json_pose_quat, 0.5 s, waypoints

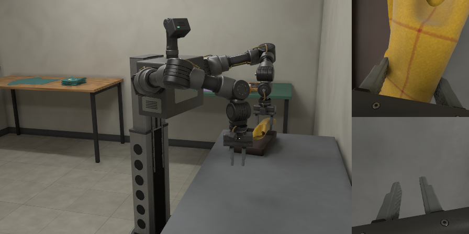R 560 -306 931, 1 0 -100, -91 -41 -1, 30. L 441 286 907, 1 0 -100, 99 13 1, 63. Base. Camera 1136 -1581 1487, -54 80 -26, 83 56 -2
{"right": {"position": [0.560, -0.306, 0.931], "rotation": [0.002, -0.839, 0.544, -0.002], "gripper": 0.030}, "left": {"position": [0.441, 0.286, 0.907], "rotation": [0.002, 0.658, 0.753, 0.005], "gripper": 0.063}, "base": [0.000, 0.000, 0.000]}

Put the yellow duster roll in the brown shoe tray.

{"right": {"rotation": [0.008, -0.841, 0.541, -0.004]}, "left": {"position": [0.442, 0.286, 0.907], "gripper": 0.054}, "base": [-0.008, 0.000, 0.014]}
